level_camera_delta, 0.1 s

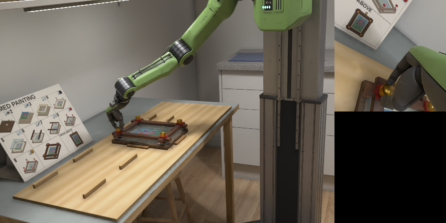R -256 565 1620, 13 98 14, -73 0 68, 12, tips 15 25 125, 16 62 126, 6 44 74, -10 40 66. Base. Camera 648, -2 30 95, 100 7 0

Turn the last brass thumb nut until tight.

R501499500494536507488t501516496i501489495m500500497r500500497 B500500500
